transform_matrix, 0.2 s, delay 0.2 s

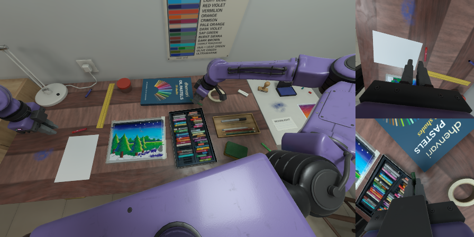R 483 -229 81, 12 26 -96, 66 -74 -12, 9. L 474 404 143, 0 0 -100, 99 -15 0, 14. Base. Head -17 61. Camera 113 -19 636, 47 -14 -87, -29 -96 0
right matrix: 0.740 0.662 0.118 0.483 0.620 -0.740 0.261 -0.229 0.260 -0.120 -0.958 0.081; gripper: 0.009
left matrix: 0.146 0.989 0.004 0.474 0.989 -0.146 -0.003 0.404 -0.002 0.004 -1.000 0.143; gripper: 0.014
base: 0.000 0.000 0.000
head: -0.294 1.063

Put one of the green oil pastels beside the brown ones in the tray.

right matrix: 0.430 0.899 -0.084 0.358 0.865 -0.384 0.322 -0.148 0.257 -0.211 -0.943 0.081; gripper: 0.006
left matrix: 0.146 0.989 0.005 0.474 0.989 -0.146 -0.002 0.404 -0.002 0.005 -1.000 0.143
head: -0.293 1.062
